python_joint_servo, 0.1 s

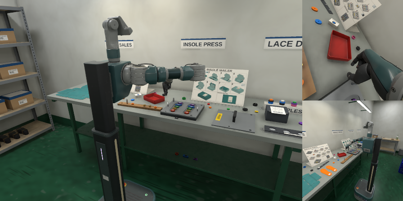R joints 87 53 -99 109 71 -45 23, 544 -95 102, 0 0 -100, 76 65 0, 13, tips 15 27 124, 15 67 125, 6 43 74, -9 40 66, -21 39 59. Torso joints 717. Base. Camera -795 -733 603, 81 47 -35, 49 -87 -4
arm.servo_j([1.526, 0.919, -1.725, 1.900, 1.234, -0.790, 0.402])
arm.gripper.move(0.013)
arm.move_thumb(0.015, 0.027, 0.124)
arm.move_index(0.015, 0.067, 0.125)
arm.move_middle(0.006, 0.043, 0.074)
arm.move_ring(-0.009, 0.040, 0.066)
arm.move_little(-0.021, 0.039, 0.059)
torso.move(0.717)
base.move(0.000, 0.000, 0.000)

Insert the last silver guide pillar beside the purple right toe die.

arm.servo_j([1.529, 0.828, -1.718, 1.998, 1.096, -0.867, 0.635])
arm.move_thumb(0.015, 0.028, 0.124)
arm.move_index(0.015, 0.066, 0.125)
arm.move_ring(-0.010, 0.041, 0.065)
arm.move_little(-0.021, 0.040, 0.059)
torso.move(0.715)
